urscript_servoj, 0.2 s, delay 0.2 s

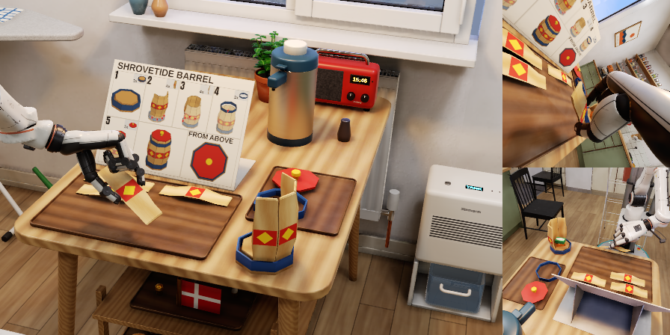R joints -15 15 115 -97 75 70, 617 -84 870, -6 -59 -81, 78 -53 33, 31, tips 22 30 176, 21 102 178, 9 63 89, -14 60 80, -31 59 72. Torso joints 361. Base. Camera -829 -774 1772, 85 23 -47, 28 -96 4
servoj([-0.2665, 0.2664, 2.0006, -1.6976, 1.3156, 1.2136])
rq_move(196)
set_thumb([0.022, 0.030, 0.176])
set_index([0.021, 0.102, 0.178])
set_middle([0.009, 0.063, 0.089])
set_ring([-0.014, 0.060, 0.080])
set_little([-0.031, 0.059, 0.072])
set_torso([0.361])
set_base([0.000, 0.000, 0.0000])

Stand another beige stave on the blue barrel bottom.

servoj([-0.1039, 0.1506, 2.0694, -1.6362, 1.3198, 1.5275])
rq_move(224)
set_thumb([0.023, 0.044, 0.175])
set_index([0.023, 0.089, 0.175])
set_ring([-0.014, 0.061, 0.079])
set_little([-0.030, 0.059, 0.073])
set_base([0.000, 0.000, -0.0001])
